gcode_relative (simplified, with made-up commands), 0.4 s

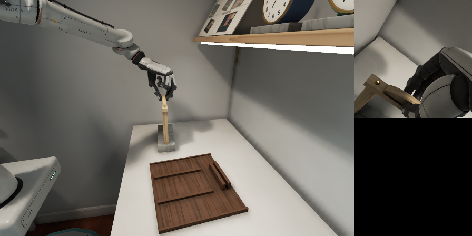R 654 304 1044, 9 -6 -99, 99 -10 10, 10, tips 21 50 177, 33 81 178, 8 81 178, -14 61 79, -31 59 72. Base. Camera 539 -476 1291, 20 88 -42, 97 -23 -2

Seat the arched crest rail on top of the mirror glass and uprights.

G91 G1 X0.3 Y0.3 Z-0.2 A0.0 B0.0 C0.0 S13.9
M100 (thumb) -0.2 -30.3 10.2
M100 (index) 1.9 15.3 4.7
M100 (middle) 0.4 16.8 6.4
